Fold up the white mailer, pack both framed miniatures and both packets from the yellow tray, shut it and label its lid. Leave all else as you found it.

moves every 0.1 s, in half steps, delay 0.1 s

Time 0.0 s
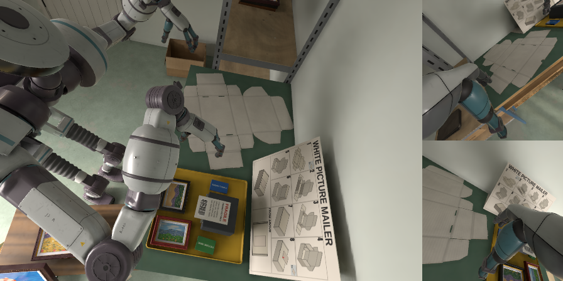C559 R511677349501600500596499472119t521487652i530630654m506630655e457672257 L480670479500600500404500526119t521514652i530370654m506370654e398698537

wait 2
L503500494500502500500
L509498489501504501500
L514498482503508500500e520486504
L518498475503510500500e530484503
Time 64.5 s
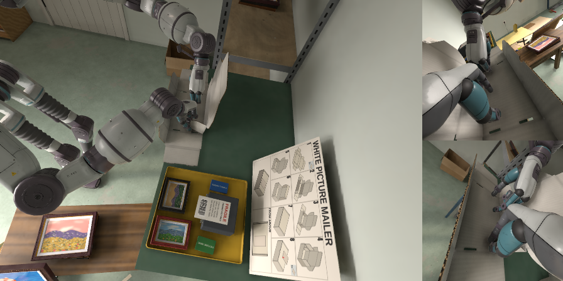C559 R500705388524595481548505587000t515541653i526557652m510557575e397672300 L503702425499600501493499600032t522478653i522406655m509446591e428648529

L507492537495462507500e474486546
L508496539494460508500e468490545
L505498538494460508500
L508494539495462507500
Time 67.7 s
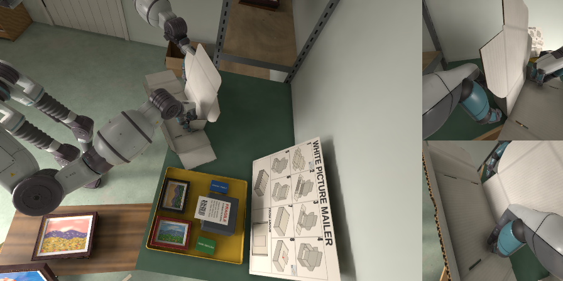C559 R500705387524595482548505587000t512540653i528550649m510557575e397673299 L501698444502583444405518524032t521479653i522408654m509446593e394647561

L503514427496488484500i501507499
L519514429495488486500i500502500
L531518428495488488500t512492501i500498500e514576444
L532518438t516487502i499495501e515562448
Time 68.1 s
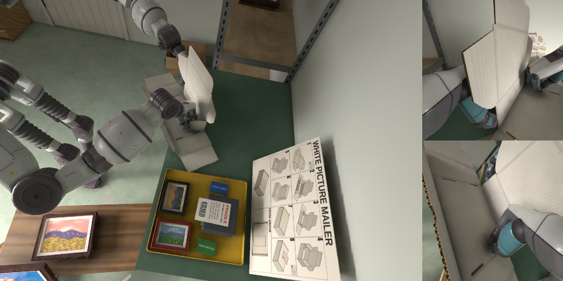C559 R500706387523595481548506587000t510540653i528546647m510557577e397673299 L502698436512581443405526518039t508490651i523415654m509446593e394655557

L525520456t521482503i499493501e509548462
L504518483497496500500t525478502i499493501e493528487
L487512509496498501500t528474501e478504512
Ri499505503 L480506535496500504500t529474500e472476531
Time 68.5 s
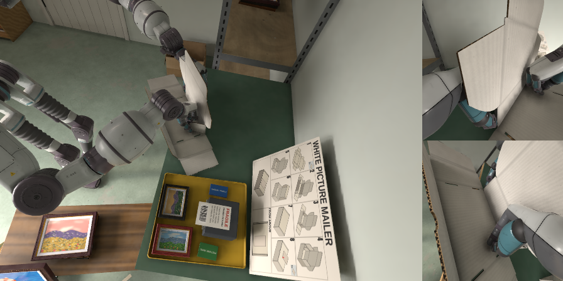C559 R500706386522596481548506587000t510544652i528547647m509556578e397672299 L503700434510583445405525519038t511485653i522406655m509446593e396656555

L481496556497502508500t527478498
L485494579498506510500t520484497
L490496593498508510500t508493498
L486500603498510504500t491508502
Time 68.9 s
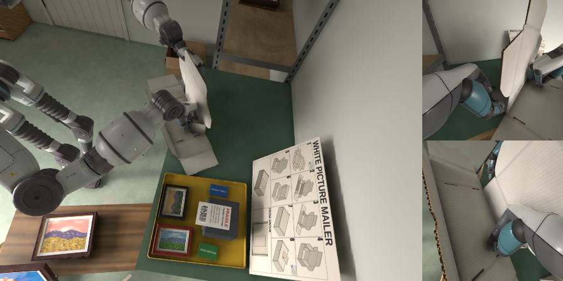C559 R500706386521596482548506587000t511544652i528546648m509557578e397672299 L500698446504583444405520522019t538464651i521403655m509446593e393647562

L477502600497512497500t485514502
L449504574498512491500t486513502
L418504537496512490500t492508500
L421514488496510490500e449490525
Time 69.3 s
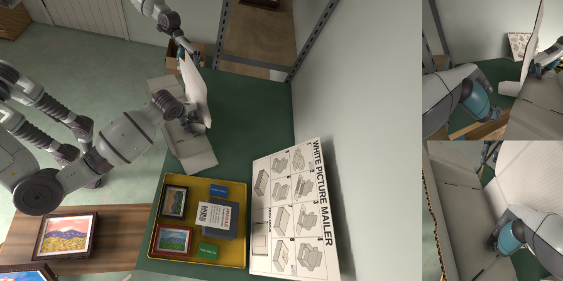C559 R500706386521596482548506587000t511544652i528546647m509557578e397672299 L491698463503582443407524529030t524476653i521405655m509446593e383633572

L454522453496506490500
L497522443496502493500
L534506460
L554492473499494501500
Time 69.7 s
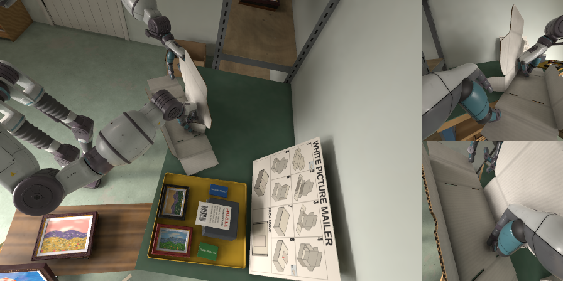C559 R500706386521596482548506587000t511545652i528546647m509557578e397672300 L484700456507580441410531532033t522479653i521405655m509446593e378635574

L561484474500486503500
L553484463501478507500
L543488450504474510500
L528494439504474510500
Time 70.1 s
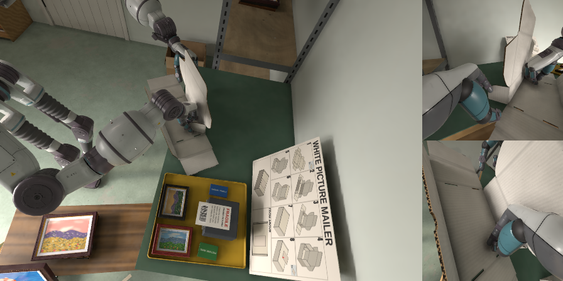C559 R500706386521596481548506587000t511545652i528546647m509557578e397672300 L494697449509580441406527522033t522479653i522406655m509446593e383645568

L516502431502476509500
L503508429502480509500
L496506430502482509500
L499504463
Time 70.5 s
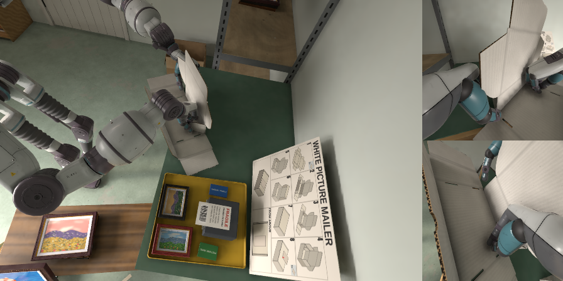C559 R500706387521596482548506587000t511545652i528546647m509557578e397672300 L496697436513582444402521508033t521479653i521406655m509446593e387662557

L504502504
L509500546501502499500
L511500574500506497500t501499500e479442551
L511500563e484448542
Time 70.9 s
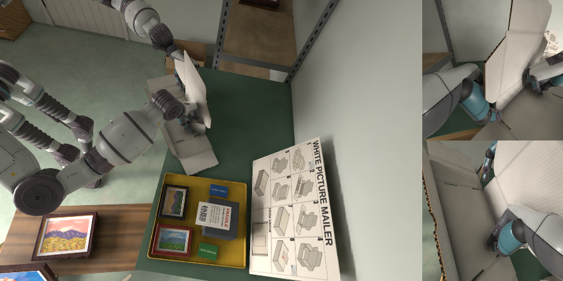C559 R500706387521596482548506587000t511545652i528546647m509557578e397672300 L497696441513582444402521507033t521479653i521405655m509446593e386661558

L510502532
L506504503
hold
hold
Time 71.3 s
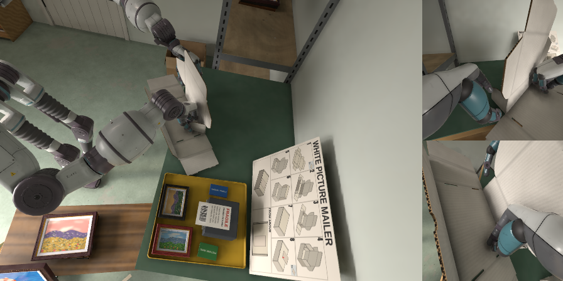C559 R500706387521596482548506587000t511545652i528546647m509557578e397672300 L497696445513582444402521508032t522478653i521405655m509446593e385658561

hold
L504504502
L506508500
L508508500
hold
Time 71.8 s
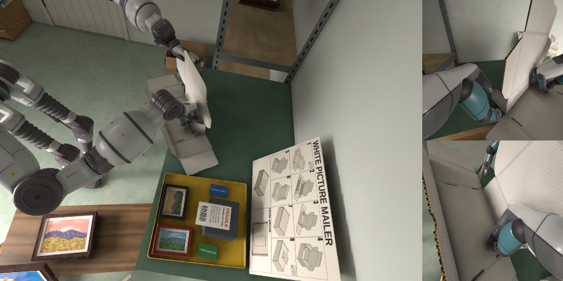C559 R500706387521596482548506587000t511545652i528546647m509557578e397672300 L497697445513582444402521508032t522478653i521405655m509446593e385658560

hold
L503504500
L504502502503502500500
L513494502508512503500
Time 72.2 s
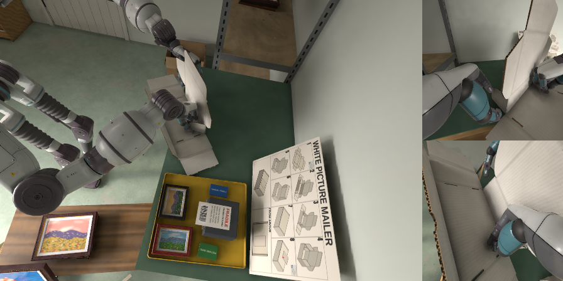C559 R500706387521596482548506587000t511545652i528546647m509557578e397672300 L498697445513582444402521508032t522478653i521406655m509446593e385658560

L524484505512522508500
L529476508517528509500
L528476507518530511500
L525478504519532509500
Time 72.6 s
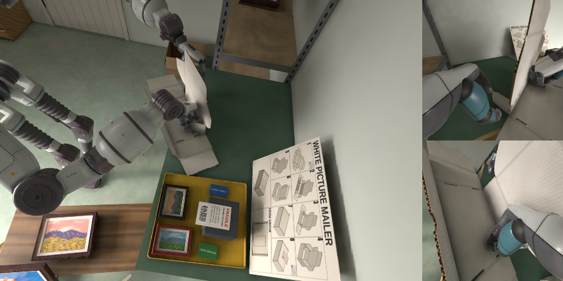C559 R500706387521596482548506587000t511545652i528546647m509557578e397672300 L501693446502587451404515524032t522478653i522406655m509446593e392651561

L523482498518532505500
L519486494517534501500
L513492491516534499500
L512496489516534496500e538490476
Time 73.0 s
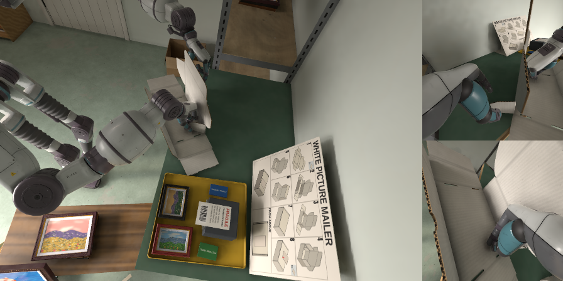C559 R500706387521596482548506587000t511545652i528546647m509557578e397672300 L504689446490593464412509547032t522478653i522406655m509446593e402646557

L511498485514532495500e537492475
L509500483514532495500e534494475
L508500482514532495500
L508500485515534492500
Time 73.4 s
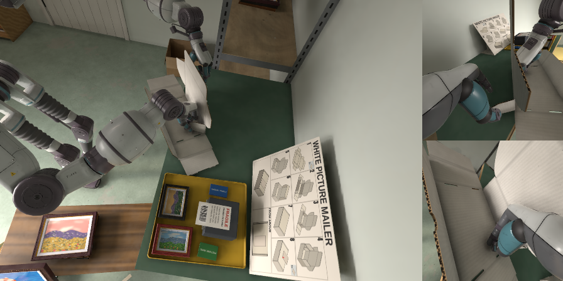C559 R500706387521596482548506587000t511545652i528546647m509557578e397672300 L505689443486596476426506567032t522478653i522406655m509446593e409644552

L508500485515534492500
L506502483513532493500
L506500483514530495500
L506502489510520496500
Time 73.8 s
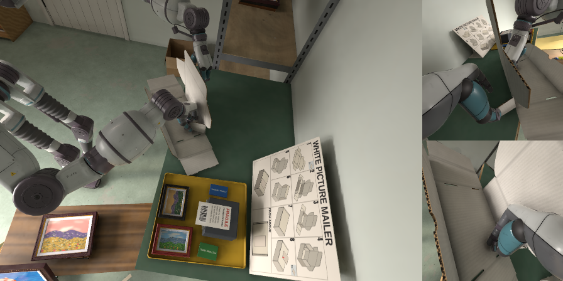C559 R500706387521596482548506587000t511545652i528546647m509557578e397672300 L505688441488599489443502582032t522478653i522406655m509446593e415644546

hold
hold
hold
L495516515503488497500t499497500i500504500
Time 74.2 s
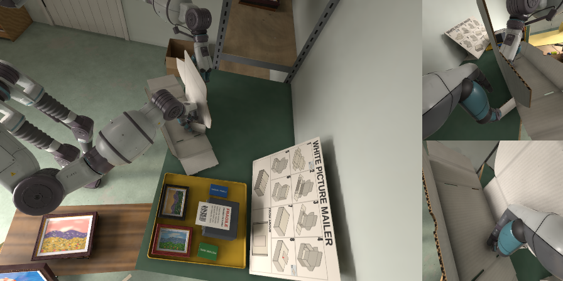C559 R500706387521596482548506587000t511545652i528546647m509557578e397672300 L505688440488599493449500586032t522478653i522406655m509446593e418644543

L488528525504478496500t500496500i501506500
L488540522503478494500t500496500
L495546510502486496500t500496500i501506500
L503552500501490499500t500497500i500505500
